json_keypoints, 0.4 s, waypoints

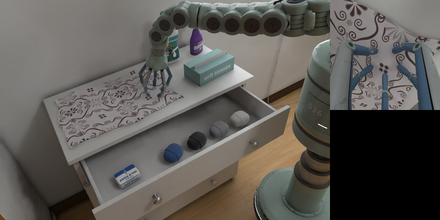R 501 -543 188, 14 -16 -98, 52 85 -7, 60, tips 0 -36 192, 35 -11 192, 21 30 192, -21 29 192, -34 -11 192. Camera 901 375 923, -33 -68 -65, -86 50 -9
{"arm": {"points": [484.2, -524.1, 305.0, 479.6, -577.4, 190.3, 521.4, -508.9, 185.0], "thumb": [0.0, -36.4, 191.7], "index": [34.9, -11.4, 191.7], "middle": [21.5, 29.6, 191.7], "ring": [-21.4, 29.4, 191.7], "little": [-34.2, -11.1, 191.7]}}

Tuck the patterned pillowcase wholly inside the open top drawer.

{"arm": {"points": [484.5, -523.2, 292.6, 479.8, -576.5, 177.9, 521.6, -508.0, 172.6], "thumb": [0.0, -36.0, 192.1], "index": [35.3, -11.3, 192.1], "middle": [21.2, 29.6, 191.9], "ring": [-21.3, 28.7, 191.9], "little": [-34.5, -11.0, 191.7]}}
